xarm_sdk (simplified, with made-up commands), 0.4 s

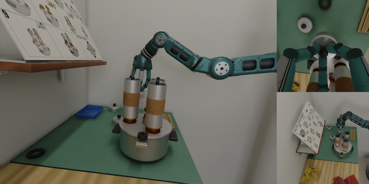R 734 -108 206, 8 -2 -100, -89 46 -8, 15, tips 0 -15 152, 15 8 152, -14 8 152. Base. Camera 717 571 341, 3 -97 -22, -100 -4 7
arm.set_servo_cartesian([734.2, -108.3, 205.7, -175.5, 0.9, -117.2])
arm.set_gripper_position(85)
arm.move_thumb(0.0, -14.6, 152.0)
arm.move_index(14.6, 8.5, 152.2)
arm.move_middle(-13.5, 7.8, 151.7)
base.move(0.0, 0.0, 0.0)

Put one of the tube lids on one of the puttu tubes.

arm.set_servo_cartesian([735.5, -55.3, 296.1, -175.5, 0.7, -114.8])
arm.set_gripper_position(1)
arm.move_thumb(0.0, -7.6, 148.8)
arm.move_index(4.9, 3.2, 147.0)
arm.move_middle(-5.1, 3.2, 147.0)
